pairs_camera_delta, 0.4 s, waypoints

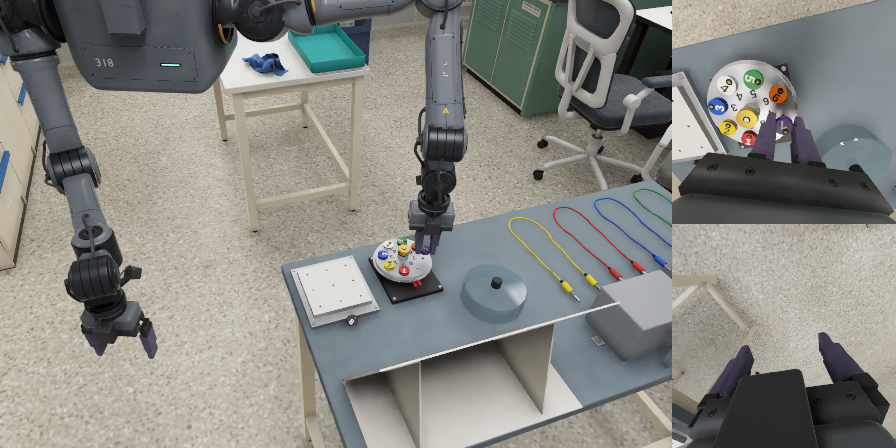R -421 249 1012, -1 75 66, -100 -5 4, 94. L 209 54 1180, -1 75 66, 100 4 -3, 24. Base. Camera 1717, 1 -75 -66

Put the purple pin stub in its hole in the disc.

R: position x=-1 y=+0 z=+0 | L: position x=-1 y=+14 z=+15 rotation rx=-0.1 ry=+0.0 rz=+0.0 grip=-24 | base forward=-1 left=+0 turn_left=+0.0
